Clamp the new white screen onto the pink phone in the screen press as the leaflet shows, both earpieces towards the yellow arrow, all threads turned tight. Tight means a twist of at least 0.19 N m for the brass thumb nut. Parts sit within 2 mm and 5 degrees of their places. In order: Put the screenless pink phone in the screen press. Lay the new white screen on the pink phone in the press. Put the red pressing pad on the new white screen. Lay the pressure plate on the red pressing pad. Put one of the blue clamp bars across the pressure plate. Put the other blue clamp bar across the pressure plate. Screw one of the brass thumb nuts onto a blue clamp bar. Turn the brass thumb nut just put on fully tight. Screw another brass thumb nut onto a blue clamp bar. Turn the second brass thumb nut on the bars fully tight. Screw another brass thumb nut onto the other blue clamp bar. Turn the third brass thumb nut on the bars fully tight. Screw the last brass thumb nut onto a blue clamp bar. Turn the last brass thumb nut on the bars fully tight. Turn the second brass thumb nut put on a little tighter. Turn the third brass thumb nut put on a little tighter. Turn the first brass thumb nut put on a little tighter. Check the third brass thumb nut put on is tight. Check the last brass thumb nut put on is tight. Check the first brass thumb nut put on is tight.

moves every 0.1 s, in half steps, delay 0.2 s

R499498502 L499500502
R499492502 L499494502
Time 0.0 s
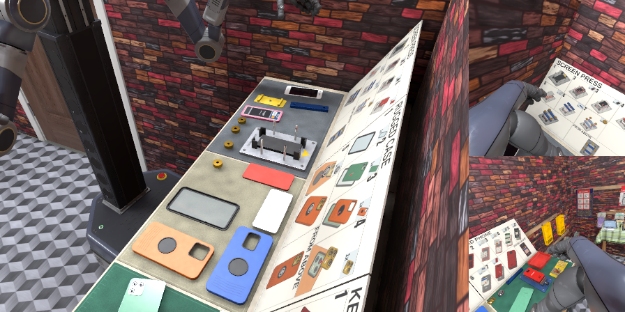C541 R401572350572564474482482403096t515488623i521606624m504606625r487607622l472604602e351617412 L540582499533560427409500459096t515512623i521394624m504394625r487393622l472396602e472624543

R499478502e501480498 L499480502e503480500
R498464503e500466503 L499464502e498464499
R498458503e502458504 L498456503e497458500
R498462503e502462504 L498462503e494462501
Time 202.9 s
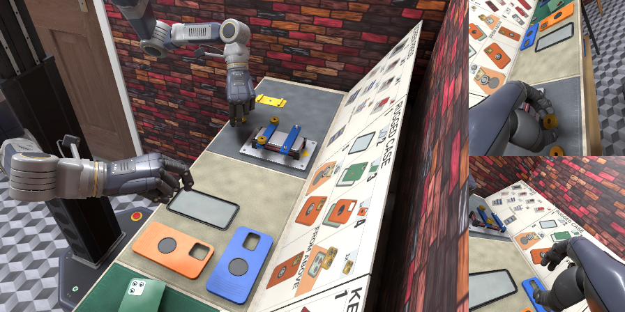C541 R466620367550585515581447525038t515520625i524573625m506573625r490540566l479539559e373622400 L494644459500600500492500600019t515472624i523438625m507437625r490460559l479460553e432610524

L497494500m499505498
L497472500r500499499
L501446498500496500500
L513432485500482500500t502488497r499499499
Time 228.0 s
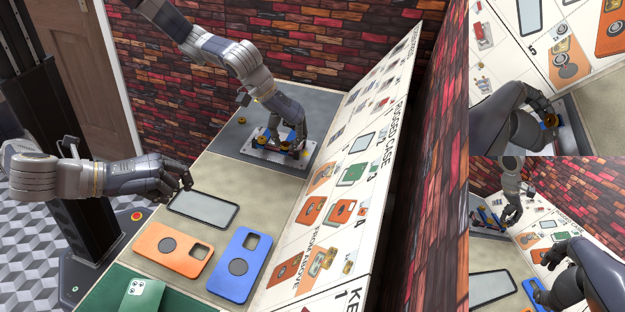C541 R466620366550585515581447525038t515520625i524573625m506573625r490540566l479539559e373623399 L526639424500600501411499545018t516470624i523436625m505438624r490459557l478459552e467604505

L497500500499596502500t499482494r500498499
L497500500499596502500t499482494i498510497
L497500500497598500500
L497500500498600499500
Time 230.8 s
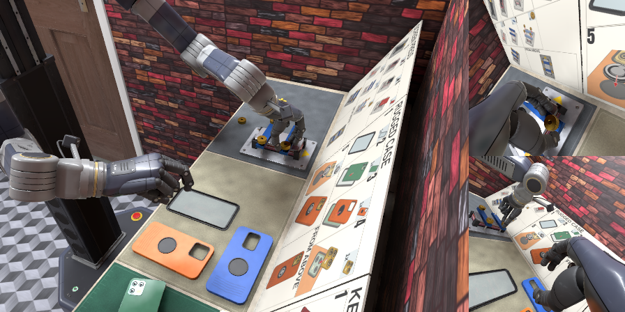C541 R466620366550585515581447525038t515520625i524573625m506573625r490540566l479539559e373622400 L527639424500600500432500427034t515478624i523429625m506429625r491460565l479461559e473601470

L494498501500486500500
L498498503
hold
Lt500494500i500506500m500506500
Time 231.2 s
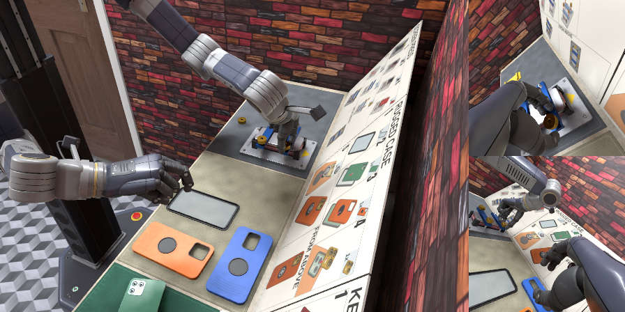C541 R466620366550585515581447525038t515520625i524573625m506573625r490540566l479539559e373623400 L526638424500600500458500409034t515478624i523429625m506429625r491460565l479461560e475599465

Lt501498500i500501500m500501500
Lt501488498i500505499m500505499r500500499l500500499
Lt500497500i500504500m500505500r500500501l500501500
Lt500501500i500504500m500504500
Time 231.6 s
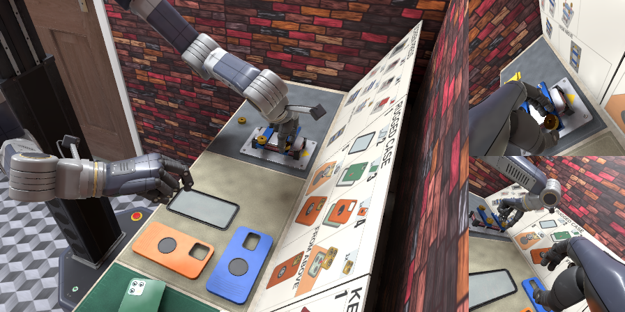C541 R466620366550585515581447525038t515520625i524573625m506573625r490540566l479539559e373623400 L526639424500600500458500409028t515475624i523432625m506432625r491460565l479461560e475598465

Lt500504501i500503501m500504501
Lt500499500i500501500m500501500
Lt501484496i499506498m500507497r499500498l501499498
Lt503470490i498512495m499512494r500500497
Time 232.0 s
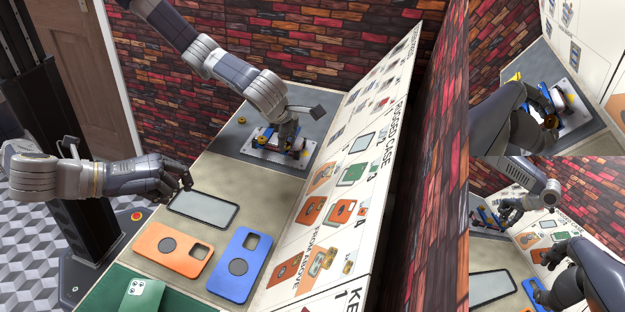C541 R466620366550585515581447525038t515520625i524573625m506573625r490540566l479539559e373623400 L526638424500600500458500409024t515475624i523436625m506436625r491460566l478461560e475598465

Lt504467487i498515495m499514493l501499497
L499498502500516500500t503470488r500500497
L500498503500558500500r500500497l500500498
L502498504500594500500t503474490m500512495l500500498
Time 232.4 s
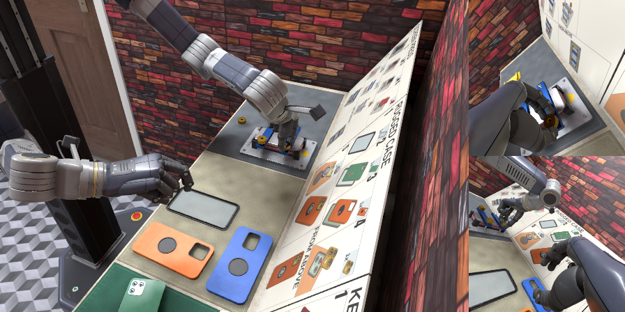C541 R466620366550585516581447525038t515520625i524573625m506573625r490540566l479539559e373623400 L526639424500600500458500409018t515470624i523437625m505438624r490460564l479460557e475598465

L500498503498606499500t503475491i498513495m500510496r500500497l500500498e480530596
L500498503498608499500t503477492i498512496m500509497l500499498
L500498500500610500500t503480493i499510496m501507497r500500497l500499498e472520595
L500498500500610500500t502481494i499509497m501506498r500499497l500499498
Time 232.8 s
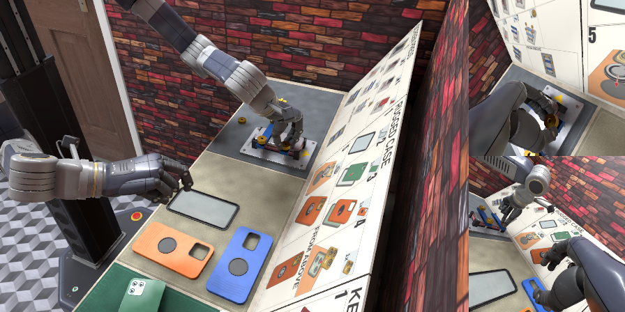C541 R466620366550585516581447525038t515520625i524573625m506573625r490540566l479539559e373622400 L526639424500600500410499457017t515470624i523437625m505439624r490460560l479460555e470606485

L498498499498610499500t502483495m501505498l500499498e477500582
L498498499498608499500i498509498l500499498
L497500498498604499500t501484495i498508498r499499499
L496500499498600499500
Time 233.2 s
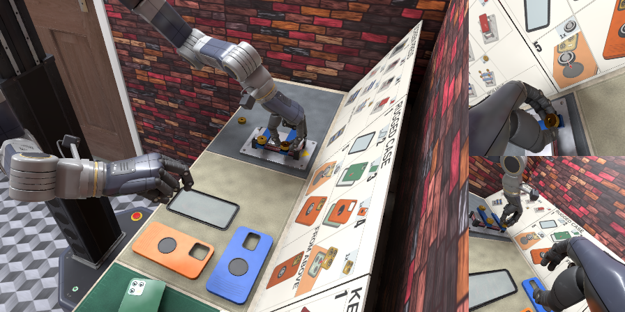C541 R466620367550585515581447525038t515520625i524573625m506573625r490540566l479539559e373622400 L527639424499600501407499537018t515471624i524437625m506439625r490459557l478459552e466606503

L496500499499598502500i499509497r499499499
L496500499500598503500
L496500499500598500500t502483495i499510497m499507497r500499499
L494500501500598500500
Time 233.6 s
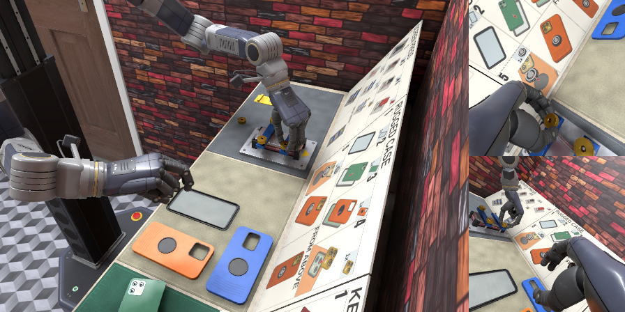C541 R466620366550585515581447525038t515520625i524573625m506573625r490540566l479539559e373622400 L527639424500600501457499590018t515470624i524436625m506438625r490458556l478458551e473597509

L494498501499602502500t502482495m500508497
L494498501499606502500i498511496
L494498501499576502500e542456439
L494498501500532500500t502483494r500499500
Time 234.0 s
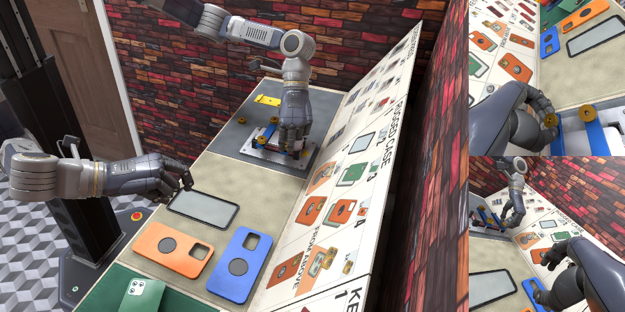C541 R466620366550585515581447525038t515520625i524573625m506573625r490540566l479539559e373622400 L527639424500600500531500595018t515470624i524436625m506438625r490457556l478458551e484588498

L494498501500508500500t502485495i499508498m500506498
Lt502483494i499509497
L496498502t503482494m499507497
L496498502500498500500t503484495m499507497
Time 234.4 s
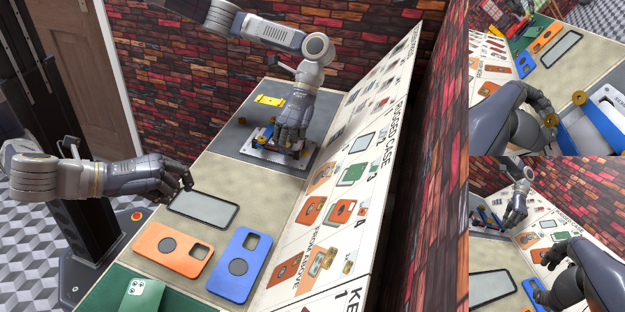C541 R466620366550585515581447525038t515520625i524573625m506573625r490540566l479539559e373622400 L527639424500600500553500585018t514471624i524437625m506438625r490457556l478458551e486585494

L496498502501466498500t501493498i499504499m500503499
L496500502503424500500t500501500i499500500m501500500
L496500502503402500500t500502500i500498500m501498500e449544569
L498500503500398500500t501503500i500497500m500497500
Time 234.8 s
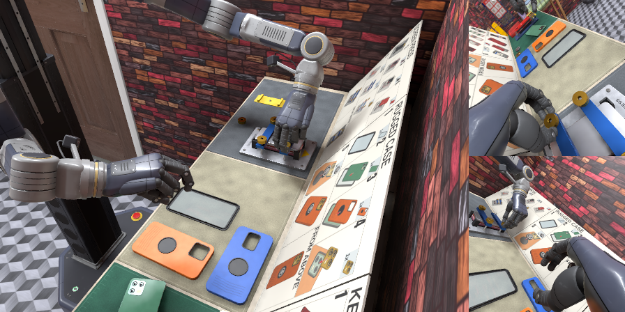C541 R466620366550585516581447525038t515520625i524573625m506573625r490540566l479539559e373622400 L527639424500600500537500593019t514471624i524437625m506438625r490457556l478458551e482589501

L499500502498400499500t501504500i500496500m500497500
L500498500498402499500t501505500i500493500m500494499r500501502l500501501
L498496499498404499500i500494500m500494499r500502506l501502505
L497496498501404498500i500497500m500496500r500501504l500501504
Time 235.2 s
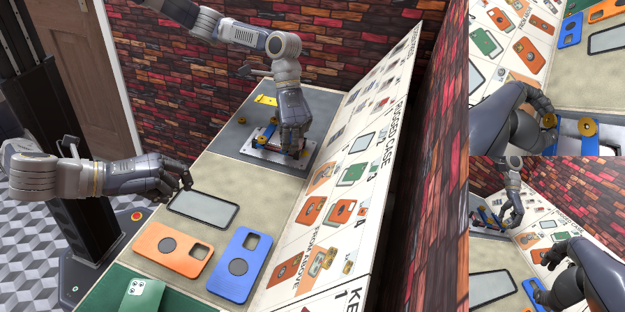C541 R466620367550585515581447525038t515520625i524573625m506573625r490540566l479539559e373623400 L526639424499600501464499593027t514475624i524433625m506433625r490457556l478458551e471598510

L500496497501402498500r500502506l500501503e484532460
L500496497501398498500t500501501r500501505l500500502
L498498499501394498500
L500500500501392498500e520502419
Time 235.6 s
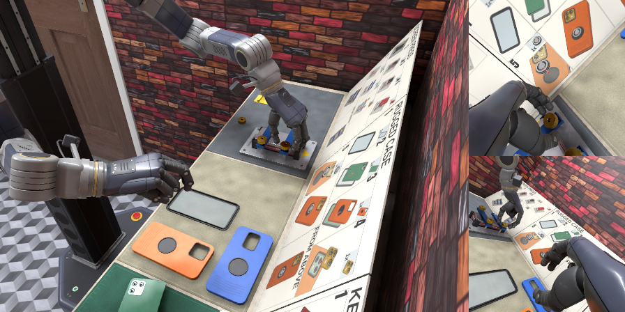C541 R466620367550585515581447525038t515520625i524573625m506573625r490540566l479539559e373623400 L526639424499600500411499545034t515477624i524429625m506428625r490459562l478460555e467605502

L499500502503392500500r500500501l500500502
L499496502503392500500
L497498500503392500500e529472399
L497498500503390500500l501500501
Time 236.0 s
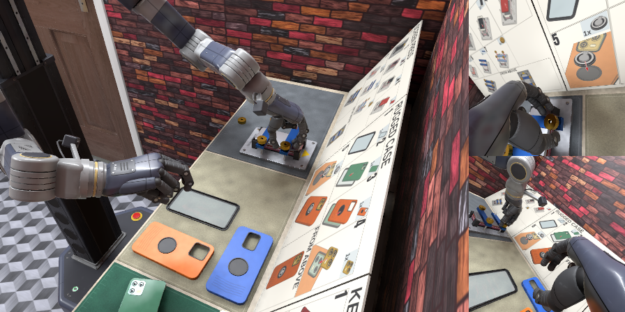C541 R466620366550585515581447525038t515520625i524573625m506573625r490540566l479539559e373622400 L527639424499600499406499466035t515478625i524429625m506428625r490460566l478460557e471605483

L496496499500398500500
L494498498500438500500
L496498499l500501501
hold
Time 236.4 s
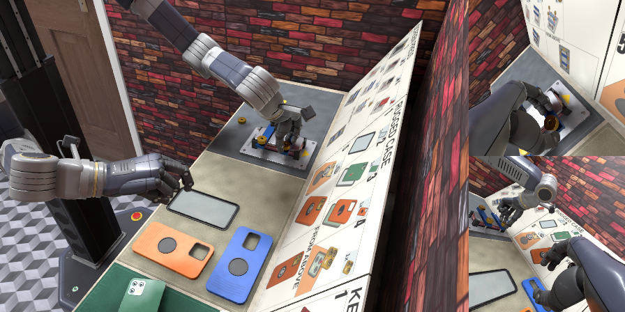C541 R466620366550585515581447525038t515520625i524573625m506573625r490540566l479539559e373622400 L526639424500600499455499411035t515478625i524429625m506428625r490460566l479460559e475598466

L499498502500500500500
hold
hold
Lt500495499i500503500m500504500
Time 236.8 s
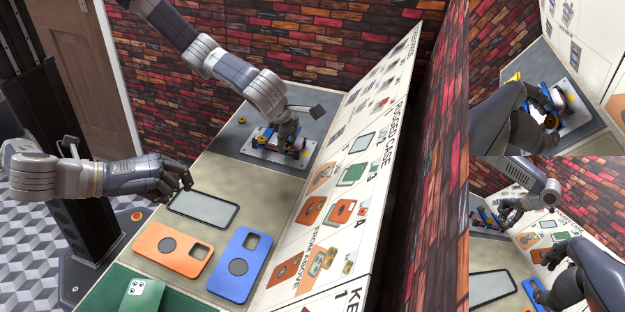C541 R466620366550585515581447525038t515520625i524573625m506573625r490540566l479539559e373622400 L526639424500600500458500409035t515478625i524429625m506428625r490460566l479461559e475598465

Lt500494499i500510500m500510500
Lt500494500m500507500
Li500504500m500505500
Lt500501500m500501500
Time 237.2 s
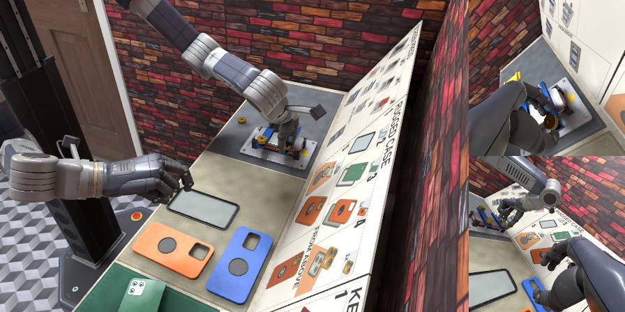C541 R466620366550585515581447525038t515520625i524573625m506573625r490540566l479539559e373622400 L526639424500600500458500409025t515474624i524434625m507434625r490460566l479461559e475598465

Lt501489497i499505499m500506498r500500499l500500499
Lt502477492i498512496m499511495r500500497l501500497
Lt502482494i498509497m499509496
L499498502500508500500t502483495r500500497l501499497
L499498502500544500500i499508497r500500497l501499497e499514540
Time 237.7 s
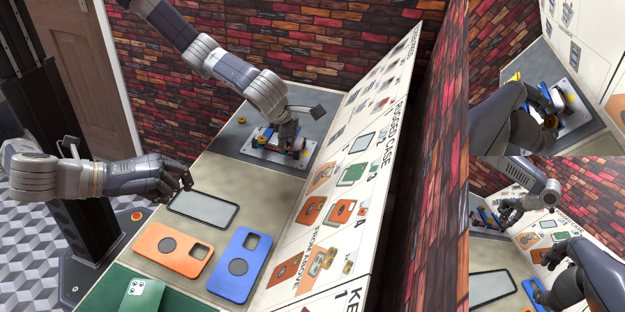C541 R466620366550585515581447525038t515520625i524573625m506573625r490540566l479539559e373622400 L526639424500600500458500409018t514471624i524438625m506438625r490460564l479461558e475598465

L500498503500584500500
L499498504500604500500r500500497l500500498
L499498502500608500500t501481494i499509498m500508497r500500497l500500498e477526599
L499498502500608500500t500479492i498510497l500500498
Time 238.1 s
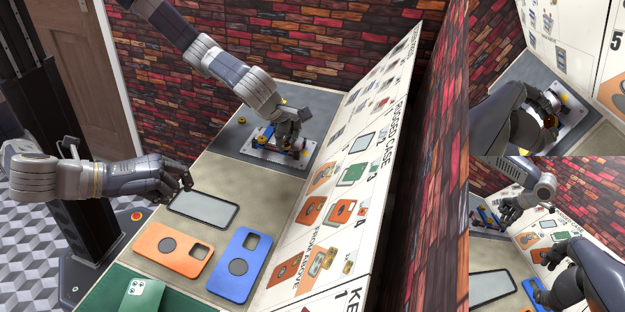C541 R466620366550585516581447525038t515520625i524573625m506573625r490540566l479539559e373623400 L526639424500600500424500435018t516471624i524438624m506438624r490460561l479460554e473603479

L499498502498608499500t500477492i498511497m500509496r500499497l500499498e472512593
L499498502498608499500t499478492
L499498502500608500500t499480493e489488575
L498498499500604500500
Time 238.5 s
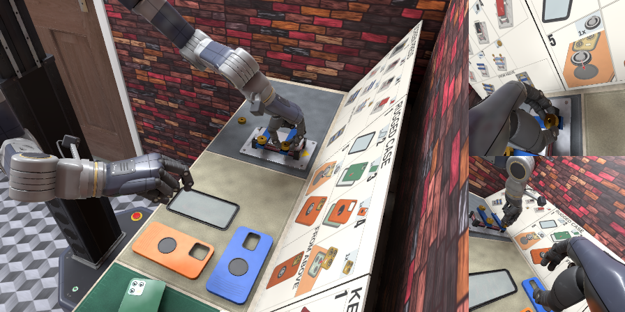C541 R466620366550585516581447525038t515520625i524573625m506573625r490540566l479539559e373622400 L526639424500600500401500511017t517470623i524438625m506438625r490459558l479460552e467606499

L499498502497600500500t499484495i498510497m500508497r499499499l500499499
L499500502499596502500i498509497m500507497
L499500502499594502500t499485495i498508497r499498499
L499498502499594502500t499486496
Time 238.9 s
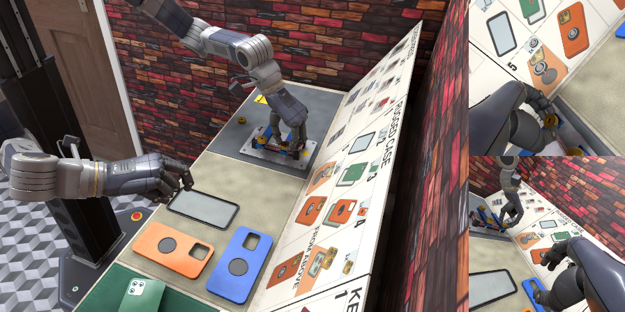C541 R466620366550585515581447525038t515520625i524573625m506573625r490540566l479539559e373622400 L526639424500600501437500578017t516470623i524437625m506438625r490459556l478459551e470599509

L499498502499596502500
L499498502499600502500t499484495i499510497m500509497
L499498502499604502500t499483494m500509496
L497496500499590502500e553448427
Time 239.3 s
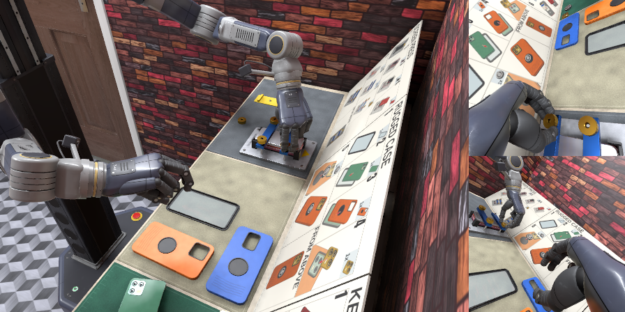C541 R466620366550585515581447525038t515520625i524573625m506573625r490540566l479539559e373622400 L526639424501600501504499600018t515470624i523437625m506437625r490457556l478458551e480591504

L498496499499550502500i498510497
Lt500484495i498509497
L497496500t499489497i498506498m501506498
hold
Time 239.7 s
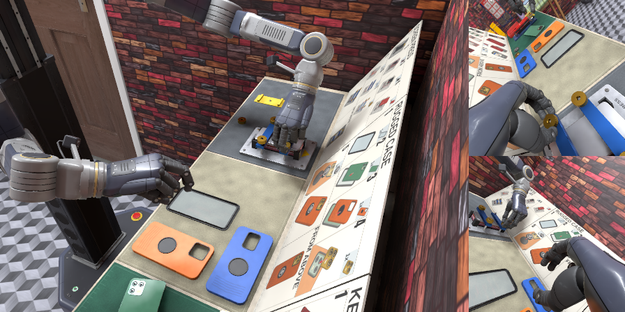C541 R466620366550585515581447525038t515520625i524573625m506573625r490540566l479539559e373622400 L526639424500600500553500585017t514470623i524438625m506438625r490457556l478458551e487584495

L497498500500482500500t500493498i499504499m500504499
L499498502502442501500t500498500i500501500m499501500
L499498502503408500500t501500500i501499500m499499500
L499500502501396498500t501502500i500498500m500498500
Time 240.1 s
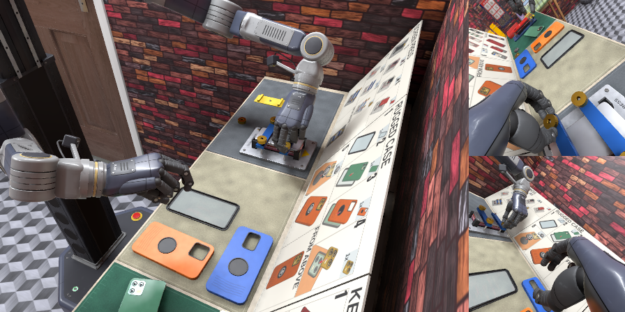C541 R466620366550585515581447525038t515520625i524573625m506573625r490540566l479539559e373622400 L526639424500600500543500590019t514471624i524438625m506437625r490457556l478458551e484587500

L499500502498398499500t501503499i500496499m500497499e443552540
L499498502498402499500t500506500i500494500m500495499r500501501l500501501
L498498499500404500500t500504500i500493500m500494499r500501502
L500498497500404500500t500503501i500496501m501495501r500502506l501502505
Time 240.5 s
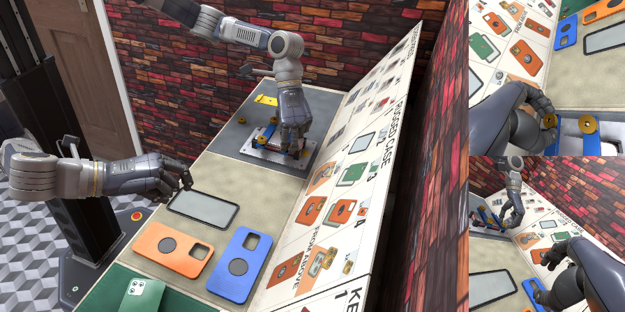C541 R466620367550585515581447525038t515520625i524573625m506573625r490540566l479539559e373623400 L526639424500600501469499595025t514473623i524434625m506434625r490457556l478458551e472598510

L498500499500402500500r500501504l501501504
L497500500500398500500t501501501r501502504l501502504
L497500500503394500500r501502503l501502503
L497500500503392500500r500501503l501501503
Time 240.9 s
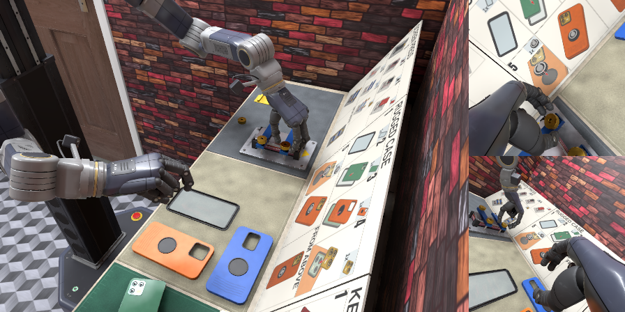C541 R466620366550585515581447525038t515520625i524573625m506573625r490540566l479539559e373622400 L527639424499600499414500550034t514477624i524429626m506428626r490459561l479460555e466606503

L497500500503392500500e531490414
L497502500502392501500r500500502
L499500502502390501500r500500502l500499501
L497500500503390502500
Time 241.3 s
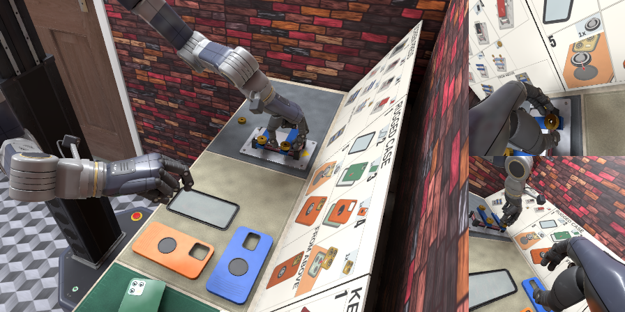C541 R466620366550585515581447525038t515520625i524573625m506573625r490540566l479539559e373622400 L527639424500600499404500472035t515478625i524429626m507428626r490461564l479462558e470606485

L496498499503394502500r500499501e525456401
L491498499502426501500l500500501
L494498501502468501500
L496498502
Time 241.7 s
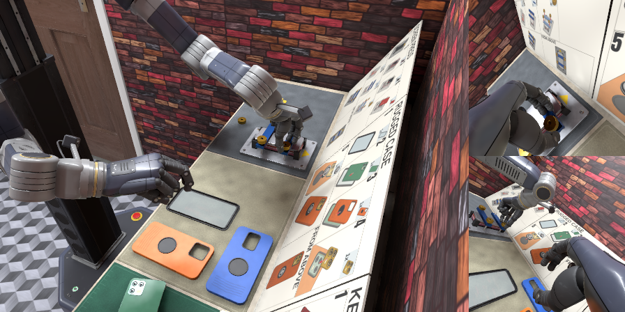C541 R466620366550585515581447525038t515520625i524573625m506573625r490540566l479539559e373622400 L527639424500600500452500412035t515478625i524429626m507428626r490460566l479461559e475599466

L499498502500500500500
Lt500497500i500503500m500502500
Lt500494500i500506500m500506500
L497498500t500494500i500506500
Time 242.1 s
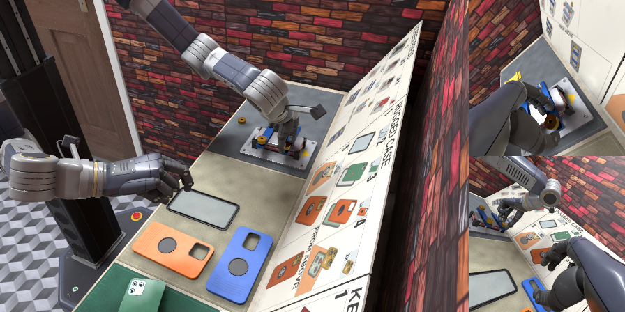C541 R466620366550585515581447525038t515520625i524573625m506573625r490540566l479539559e373622400 L526639424500600500458500409035t515478625i524429626m507428626r490460566l479461560e475598465

Lt500494500i500506500m500506500
Lt500495500i500505500m500506500
Lt500495499i499503499m500502499
Lt501488496i499505498m500504497r500500497l500500498
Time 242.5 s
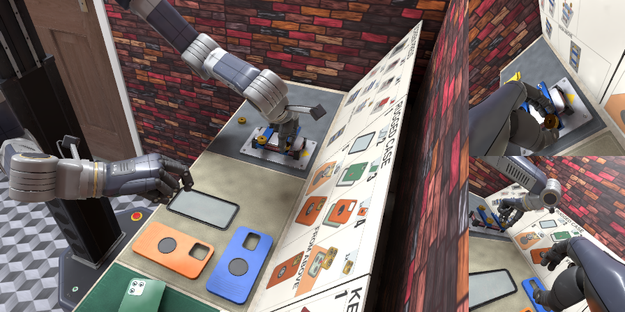C541 R466620366550585515581447525038t515520625i524573625m506573625r490540566l479539559e373622400 L526639424500600500458500409022t515472625i524436626m507435626r490460566l479461560e475598465

Lt501484495i498506498m499505497l501500497
Lt501485495i499506498
L500498503500532500500t501482494i499508497m499506498r500500497l501499497
L500498503500576500500t501480493i499510496m500508497
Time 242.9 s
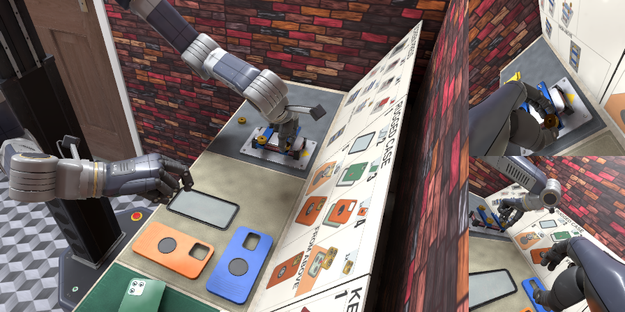C541 R466620366550585515581447525038t515520625i524573625m506573625r490540566l479539559e373622400 L526639424500600500458500409019t516471624i524437625m506437624r490460564l479461558e475598465

L499498504498602499500t501478493i498511497m500509497r500500497l500500498e485534592
L499498504498608499500i498511497r500500497l500500498
L500498503500608500500t502477492l500500498
L499498502500608500500t501478493r500499497l500499498e470516591
